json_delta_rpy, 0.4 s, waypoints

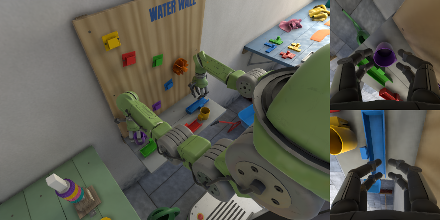R 579 -259 778, -7 0 -100, 100 0 -7, 14, tips 19 -15 146, 18 15 146, -18 15 146, -18 -15 147. L 596 197 789, 0 0 -100, 76 -65 0, 56, tips 18 36 147, 18 -36 147, -18 -36 147, -18 36 147. Base. Camera 101 379 1559, 52 -39 -76, -65 -76 -5

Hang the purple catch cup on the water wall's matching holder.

{"right": {"position": {"x": -0.1, "y": 0.0, "z": 0.0}, "thumb": {"thumb_x": 0.0, "thumb_y": -0.2, "thumb_z": 0.1}, "index": {"index_x": 0.0, "index_y": 0.7, "index_z": 0.0}, "middle": {"middle_x": 0.0, "middle_y": 0.2, "middle_z": -0.5}, "ring": {"ring_x": 0.0, "ring_y": -0.2, "ring_z": -0.8}}, "left": {"position": {"x": -0.1, "y": -0.3, "z": -17.7}, "rotation": {"roll": 0.0, "pitch": -0.2, "yaw": 0.0}, "grip": 0.36, "thumb": {"thumb_x": 0.0, "thumb_y": -5.6, "thumb_z": -0.4}, "index": {"index_x": 0.0, "index_y": 6.4, "index_z": -0.8}, "middle": {"middle_x": 0.0, "middle_y": 6.4, "middle_z": -0.8}, "ring": {"ring_x": 0.0, "ring_y": -5.9, "ring_z": -0.8}}, "base": {"forward": -0.1, "left": -0.1, "turn_left": 0.0}}
